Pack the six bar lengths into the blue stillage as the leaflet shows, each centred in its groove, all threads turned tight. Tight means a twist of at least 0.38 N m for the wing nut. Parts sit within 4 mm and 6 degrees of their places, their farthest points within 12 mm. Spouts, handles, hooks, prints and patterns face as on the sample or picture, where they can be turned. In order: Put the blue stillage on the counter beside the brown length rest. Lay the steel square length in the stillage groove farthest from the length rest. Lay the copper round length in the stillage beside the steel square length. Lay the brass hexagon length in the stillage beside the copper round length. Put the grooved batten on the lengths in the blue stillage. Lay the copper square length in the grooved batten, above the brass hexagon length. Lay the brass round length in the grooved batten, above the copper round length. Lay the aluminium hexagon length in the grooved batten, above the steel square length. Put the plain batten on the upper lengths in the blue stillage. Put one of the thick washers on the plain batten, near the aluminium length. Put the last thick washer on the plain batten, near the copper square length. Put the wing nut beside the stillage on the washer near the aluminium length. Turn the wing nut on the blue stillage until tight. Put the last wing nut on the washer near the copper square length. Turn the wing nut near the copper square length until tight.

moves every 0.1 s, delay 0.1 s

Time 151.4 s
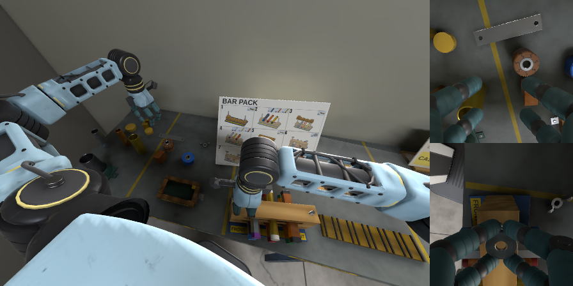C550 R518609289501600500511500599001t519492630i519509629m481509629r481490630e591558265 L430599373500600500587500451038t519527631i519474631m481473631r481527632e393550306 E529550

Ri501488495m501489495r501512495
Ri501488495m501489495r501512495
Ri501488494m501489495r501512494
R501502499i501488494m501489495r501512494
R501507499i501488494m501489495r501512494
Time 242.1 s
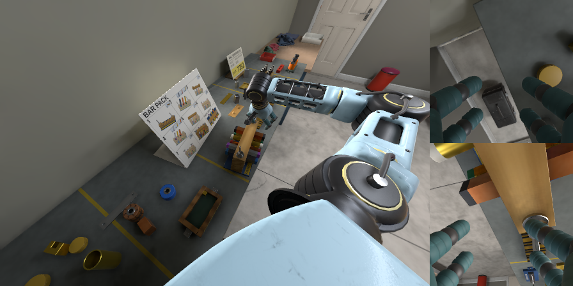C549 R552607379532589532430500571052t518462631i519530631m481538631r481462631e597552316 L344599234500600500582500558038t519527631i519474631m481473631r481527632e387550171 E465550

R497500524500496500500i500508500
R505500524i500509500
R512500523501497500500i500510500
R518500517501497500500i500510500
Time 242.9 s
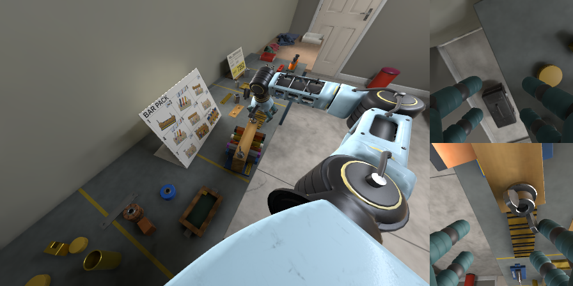C549 R556607390530589534424500565066t518462631i519544631m481538631r481462631e595552318 L344599233500600500582500558038t519527631i519474631m481473631r481527632e387550170 E465550

Ri500497501
R501500499i500495500
Ri500494500
Ri500493500
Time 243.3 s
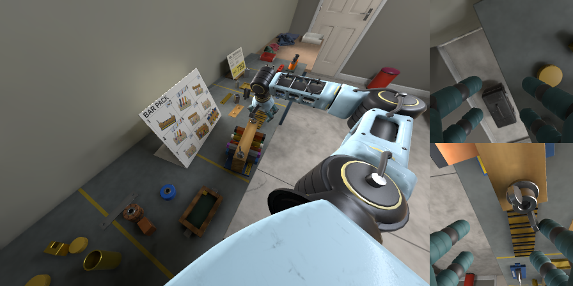C549 R557607390530589535424500565066t518462631i519544631m481538631r481462631e595552318 L344599234500600500582500558038t519527631i519474631m481473631r481527632e388550170 E465550

Ri500492500
R503500499i500492500
R509500497500499500500i500491500
R516500495500498500500
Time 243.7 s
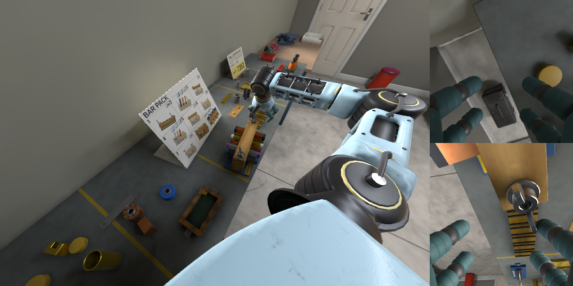C549 R557607390530589535424500565063t518462631i519541631m481538631r481462631e595552318 L344599233500600500582500558038t519527631i519474631m481473631r481527632e387550170 E465550

R520500490500497500500i500492500
R518500484500496500500
R513500479500496500500
R506500477500496500500i500494499
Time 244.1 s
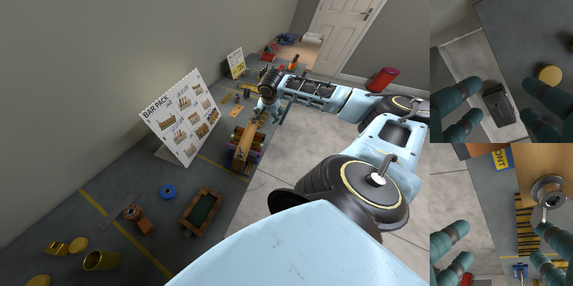C549 R562607387529589536422500563059t518462631i519538631m481538631r481462631e599552313 L344599233500600500582500558038t519527631i519474631m481473631r481527632e387550170 E465550

R497500477500496500500i500495499
R490500479499496500500e504503493
R484500483499496500500e499503500
R479500489499496500500i500501500
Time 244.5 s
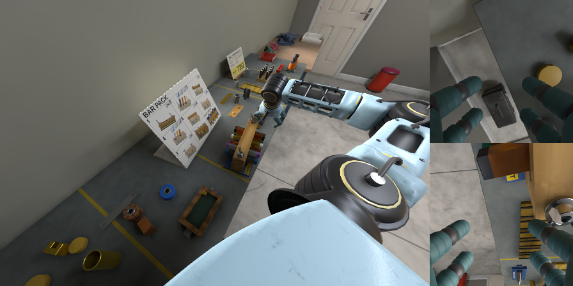C549 R561607380527589537419500559054t518462631i519533631m481538631r481462631e602552308 L344599234500600500582500558038t519527631i519474631m481473631r481527632e387550171 E465550

R476499497500496500500
R476500504500496500500i500505501
R479500512500497500500i500507501
R484500517500497500500i500508501
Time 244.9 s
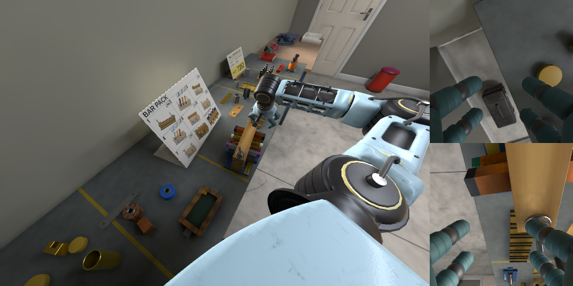C549 R554607380525589538417500556053t518462631i519531631m481538631r481462631e600552311 L343599234500600500582500558038t519527631i519474631m481473631r481527632e387550171 E465550

R491500522500496500500i500509500
R497500524i500509500
R505499524501496501500i500510500
R512500522501496501500
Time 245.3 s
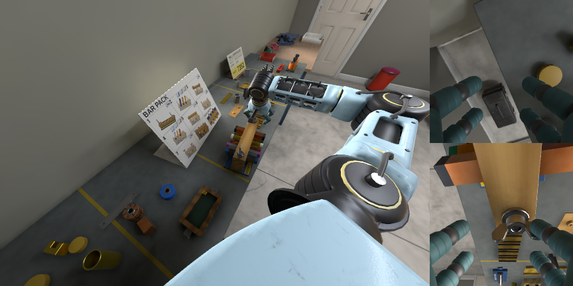C549 R551607387524589538415501552058t518462631i519537631m481538631r481462631e597552316 L344599234500600500582500558038t519527631i519474631m481473631r481527632e387550171 E465550

R518500518501496500500i500506500
R523500512500497500500i500503500
R525500504500497500500
R526500497500497500500i500496500
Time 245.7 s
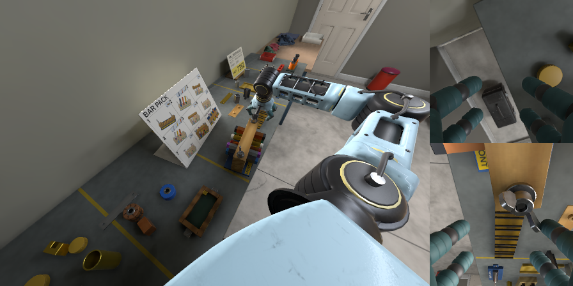C549 R556607392522589539413500549068t518462631i519546631m481538631r481462631e597552316 L344599234500600500582500558038t519527631i519474631m481473631r481527632e388550171 E465550

R523500489501496500500i500494501
R519499483501496500500i500492501
R512499479500496500500i500491501
R505499476500496500500i500491500e511504482 Le499499501
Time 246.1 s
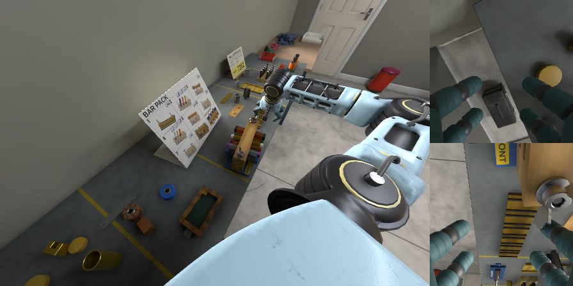C549 R563607389520589541411499545066t518462631i519544631m481538631r481462631e601552309 L344599233500600500582500558038t519527631i519474631m481473631r481527632e387550170 E465550

R497500476i500491500e507505487
R490500478500496500500i500491499
R483501483499496500500
R479500490499496500500
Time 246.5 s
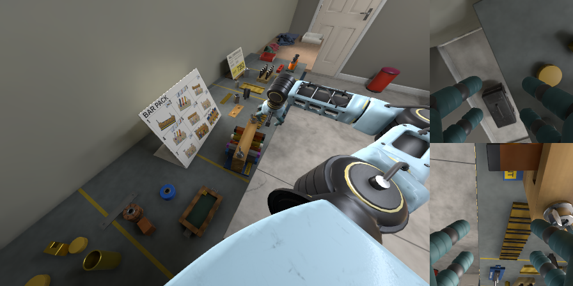C549 R562607382519589542409499541056t518462631i519534631m481538631r481462631e604554304 L344599234500600500582500558038t519527631i519474631m481473631r481527632e387550171 E465550

R476501498499496500500
R476500505500496500500i500504501
R479500512500496500500i500506501
R483500517500496500500i500507501
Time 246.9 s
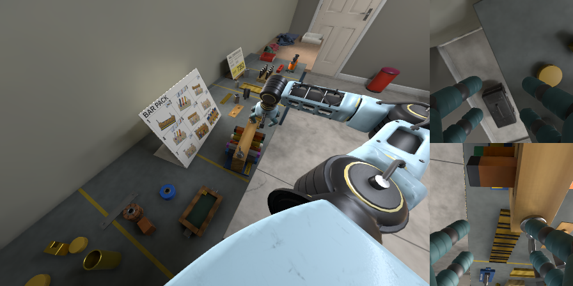C549 R554608382517589542407500537053t518462631i519531630m481538631r481462631e603553308 L343599234500600500582500558038t519527631i519474631m481473631r481527632e387550171 E465550

R490500522500496500500i500508501
R497500524i500509500
R505499524501497500500i500510500
R512499522501497500500i500508500
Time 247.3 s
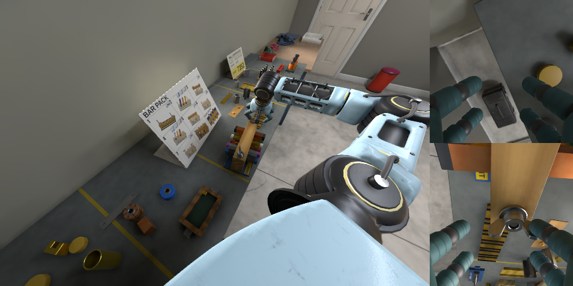C549 R551608389515589542406500533058t518462631i519536631m481538631r481462631e599552313 L344599234500600500582500558038t519527631i519474631m481473631r481527632e387550171 E465550

R518500517501496500500
R522500510
R518500504500498500500i500499500
R510497500i500497500
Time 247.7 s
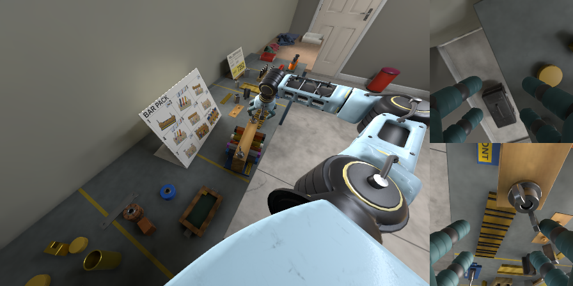C549 R556608394513589543404500530067t518462631i519545631m481538631r481462631e599552313 L344599234500600500582500558038t519527631i519474631m481473631r481527632e387550171 E465550

R502490499i500495500
R496484498t500506500i500500501m500494500r500506500
R491486495494500502500t500512500i500500501m500488500r500512500
R488492492488500504500t500512500i500501500m500488500r500512500
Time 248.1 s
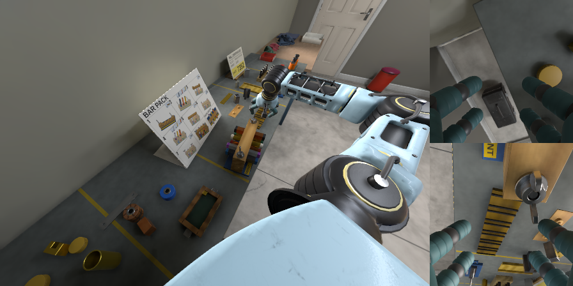C549 R557605394513589543404500529063t518465631i519544631m481535631r481464631e600552312 L344599234500600500582500558038t519527631i519474631m481473631r481527632e387550170 E465550

R485498490483500505500t500512500m500488500r500512500
R484501489481500506500t500512500i500501500m500487500r500513500
R484502488480500506500i500500499
R485502488480500506500t500508498i500483499m500486496r500514496
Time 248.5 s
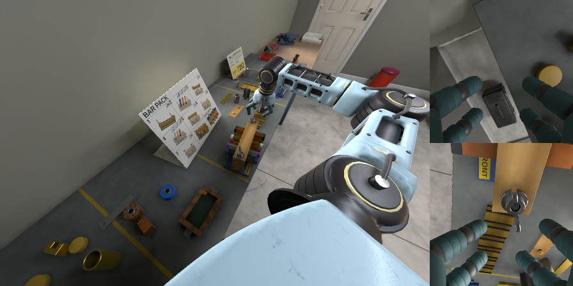C549 R552604391508596526404500529048t518480631i519545631m481521632r481479632e596551316 L344599234500600500582500558038t519527631i519474631m481473631r481527632e387550171 E465550

R488502491480500506500t500504500i500496500m500495500r500505500
R491501494482500505500i500488500m500498500r500502500
R495500497487499504500i500488500
R498500498
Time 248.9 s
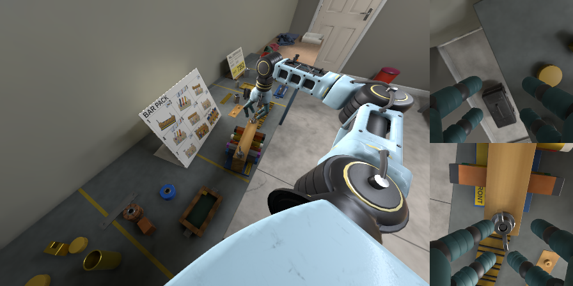C549 R547605388501600504404500529033t518486631i519535631m481514631r481486631e591550322 L344599234500600500582500558038t519527631i519474631m481473631r481527632e387550170 E465550

Ri500488500
Ri500488500
Rt500505498i500493498m500493498r500507498
Rt500515493i500480491m500478489r500522489
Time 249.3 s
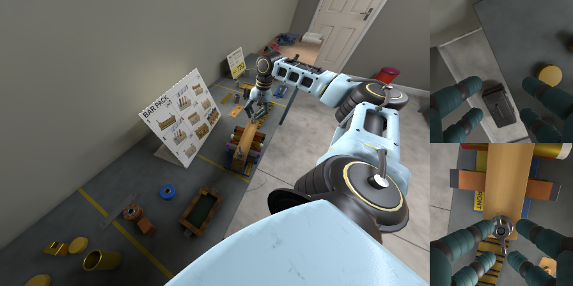C549 R547605387500600500404500528018t518486631i519520631m481514631r481486631e590550323 L344599233500600500582500558038t519527631i519474631m481473631r481527632e387550170 E465550

Rt500502499i500496499m500497499r500503499
Rt500494502i500499502m500507502r500493502
Rt500491504m500508503r500492503
hold
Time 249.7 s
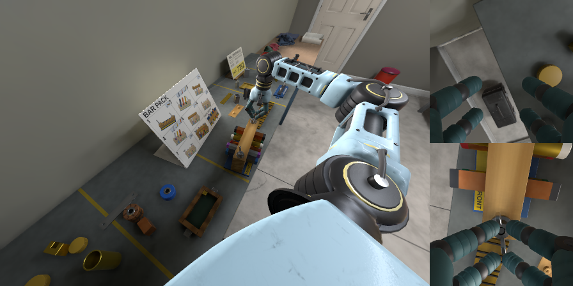C549 R547605387500600500404500528008t518489630i519513630m481510629r481490630e590550323 L344599233500600500582500558038t519527631i519474631m481473631r481527632e387550170 E465550

R501505499
R501517499
R501521499500512500500
R501516499500533500500
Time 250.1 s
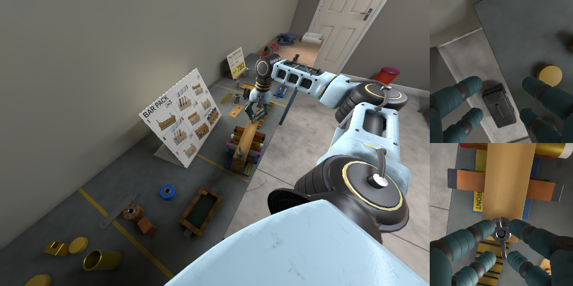C549 R547608387500600500404500529012t518486631i519514631m481514631r481486631e590551323 L344599233500600500582500558038t519527631i519474631m481473631r481527632e387550171 E465550

R501507499500553500500
R500502499500564500500
R500501499500563500500e499497501 Le500500501
R500500499500554500500
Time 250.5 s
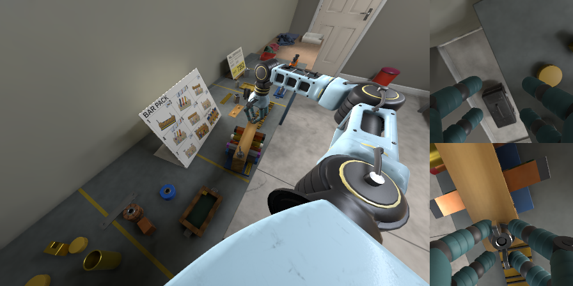C549 R547611387500600500435500576013t518486631i519514631m481515631r481486631e589551324 L344599234500600500582500558038t519527631i519474631m481473631r481527632e387550171 E465550

R501500500500543500500
R501500500500533500500m500498500
R501500499500527500500
R501500499501522500500t501502499m500497499
